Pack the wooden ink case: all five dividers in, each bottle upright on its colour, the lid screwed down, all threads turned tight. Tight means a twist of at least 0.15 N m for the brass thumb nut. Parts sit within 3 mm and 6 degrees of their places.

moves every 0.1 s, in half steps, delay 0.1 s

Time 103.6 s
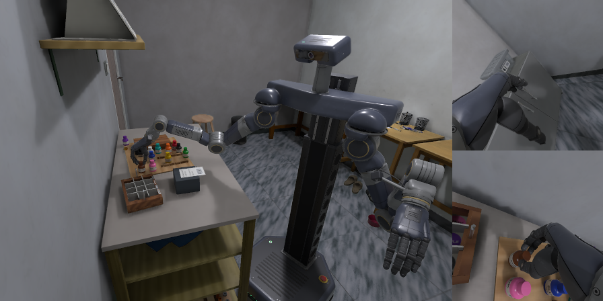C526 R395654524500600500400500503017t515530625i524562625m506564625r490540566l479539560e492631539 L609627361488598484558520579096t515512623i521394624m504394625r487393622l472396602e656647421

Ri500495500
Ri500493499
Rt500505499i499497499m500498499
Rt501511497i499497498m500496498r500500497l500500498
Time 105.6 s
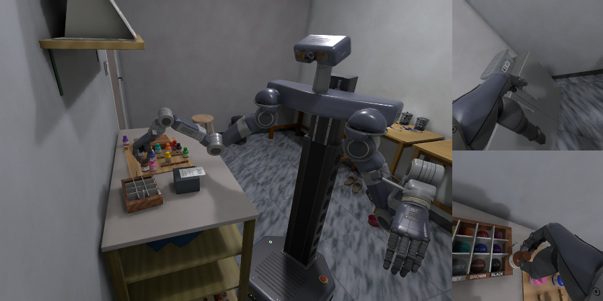C526 R410637496500600500400500503012t515533624i524558625m506562625r490543556l478542551e490631531 L609627361488598484558520579096t515512623i521394624m504394625r487393622l472396602e656647420

R532500445t502518494i498490496m500491496
R523508462t502515495i498492497m500493497
R514516478t501512497i498493498m500494498
R506512490
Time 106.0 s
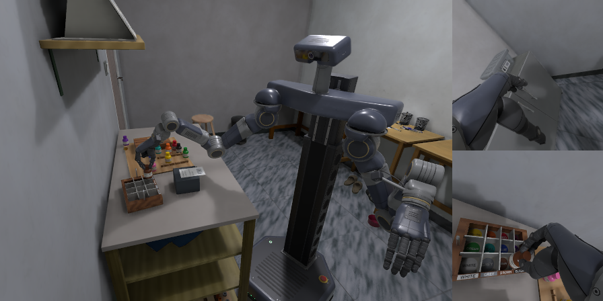C526 R416639485500600500400500503012t515533624i524558625m506562625r490543556l478542551e491632527 L610627361488598484558520579096t515512623i521394624m504394625r487393622l472396602e656647420

hold
Rt502513496
hold
hold
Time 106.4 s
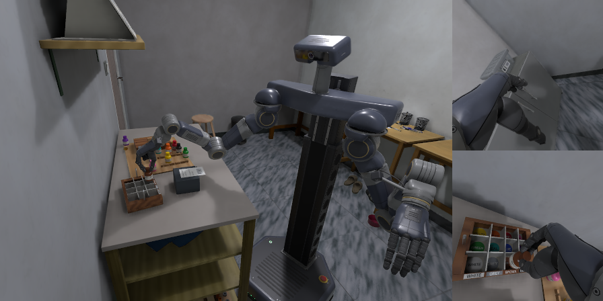C526 R416640484500600500400500503013t515532624i524558626m506562625r490543556l478542551e491633527 L610627361488598484558520579096t515512623i521394624m504394625r487393622l472396602e656647420

hold
hold
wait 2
R503504503499500504500
R503510503498500509500
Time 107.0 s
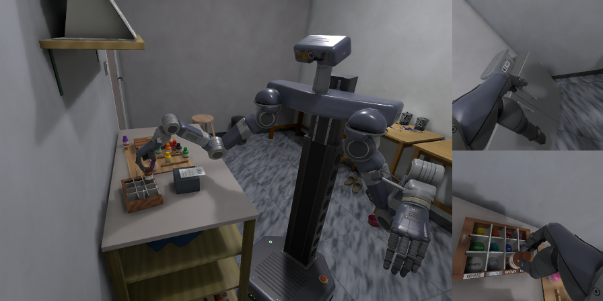C526 R416640485499600499400499503013t515532624i524558626m506562625r490543556l478542551e491633527 L609627361488598484558520579096t515512623i521394624m504394625r487393622l472396602e656647420

R502516501
R502520501
R502526501
R502530501
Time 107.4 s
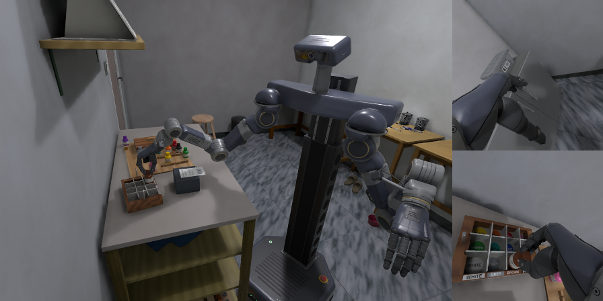C526 R416645485496600499400496503013t515532624i524558626m506562625r490543556l478542551e495637528 L610627361488598484558520579096t515512623i521394624m504394625r487393622l472396602e656647420

R503532500
R502530501
R502524501
R502514501
